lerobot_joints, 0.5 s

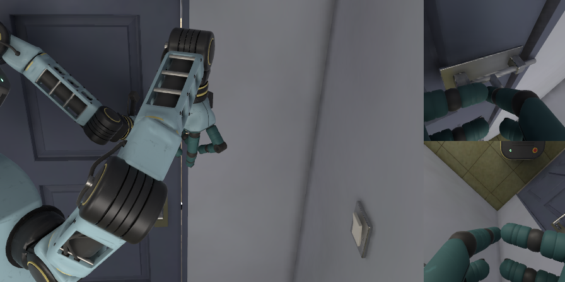R joints 7 139 27 101 -33 104 118, 333 -286 1474, 0 0 -100, 0 100 0, 0, tips 1 0 133, 19 13 106, -19 12 106, -19 -12 106. L joints 139 7 -128 111 -114 66 40, 553 39 1304, 85 14 -50, 25 -95 16, 0, tips 1 -4 131, 19 -13 105, -19 -12 106, -19 12 106. Torso joints 891. Camera -293 -855 2049, 65 54 -53, 65 -76 3
{"right_j1.pos": 6.7, "right_j2.pos": 139.0, "right_j3.pos": 26.5, "right_j4.pos": 100.7, "right_j5.pos": -33.3, "right_j6.pos": 104.5, "right_j7.pos": 117.9, "right_grip.pos": 0, "right_thumb_x.pos": 0.9, "right_thumb_y.pos": -0.1, "right_thumb_z.pos": 132.6, "right_index_x.pos": 18.6, "right_index_y.pos": 12.9, "right_index_z.pos": 106.0, "right_middle_x.pos": -18.6, "right_middle_y.pos": 12.4, "right_middle_z.pos": 105.6, "right_ring_x.pos": -18.6, "right_ring_y.pos": -12.4, "right_ring_z.pos": 105.6, "left_j1.pos": 139.1, "left_j2.pos": 7.1, "left_j3.pos": -128.3, "left_j4.pos": 111.5, "left_j5.pos": -113.9, "left_j6.pos": 66.0, "left_j7.pos": 39.7, "left_grip.pos": 0, "left_thumb_x.pos": 1.5, "left_thumb_y.pos": -4.3, "left_thumb_z.pos": 130.5, "left_index_x.pos": 18.6, "left_index_y.pos": -12.8, "left_index_z.pos": 105.5, "left_middle_x.pos": -18.6, "left_middle_y.pos": -12.4, "left_middle_z.pos": 105.7, "left_ring_x.pos": -18.6, "left_ring_y.pos": 12.4, "left_ring_z.pos": 105.5, "t1.pos": 891.4}

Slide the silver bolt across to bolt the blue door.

{"right_j1.pos": 6.3, "right_j2.pos": 138.9, "right_j3.pos": 26.4, "right_j4.pos": 100.3, "right_j5.pos": -33.4, "right_j6.pos": 104.4, "right_j7.pos": 117.6, "right_grip.pos": 0, "right_thumb_x.pos": 0.8, "right_thumb_y.pos": 0.0, "right_thumb_z.pos": 132.6, "right_index_x.pos": 18.6, "right_index_y.pos": 13.0, "right_index_z.pos": 106.0, "right_middle_x.pos": -18.6, "right_middle_y.pos": 13.0, "right_middle_z.pos": 106.3, "right_ring_x.pos": -18.6, "right_ring_y.pos": -13.0, "right_ring_z.pos": 106.3, "left_j1.pos": 136.0, "left_j2.pos": 3.7, "left_j3.pos": -127.8, "left_j4.pos": 104.4, "left_j5.pos": -113.2, "left_j6.pos": 65.1, "left_j7.pos": 37.1, "left_grip.pos": 0, "left_thumb_x.pos": 0.6, "left_thumb_y.pos": 2.2, "left_thumb_z.pos": 133.5, "left_index_x.pos": 18.6, "left_index_y.pos": -12.6, "left_index_z.pos": 105.3, "left_middle_x.pos": -18.6, "left_middle_y.pos": -12.1, "left_middle_z.pos": 106.3, "left_ring_x.pos": -18.6, "left_ring_y.pos": 12.2, "left_ring_z.pos": 106.3, "t1.pos": 891.4}
